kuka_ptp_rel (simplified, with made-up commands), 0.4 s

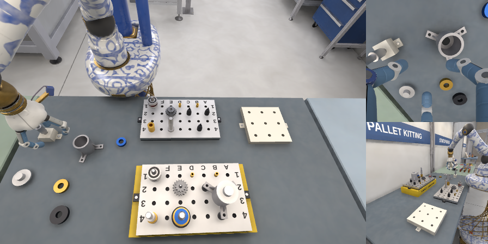R joints -29 36 -60 111 37 57 -82, 458 -123 1004, -3 0 -100, 83 56 -3, 66, tips 0 -41 146, 35 20 146, -35 20 147. Torso joints 593. Base. Camera 743 270 1525, -53 6 -85, 4 100 5

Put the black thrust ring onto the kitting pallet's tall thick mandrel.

PTP_REL {A1 7.58, A2 11.75, A3 7.69, A4 -17.63, A5 4.34, A6 4.37, A7 0.44}
GRIP(66.1)
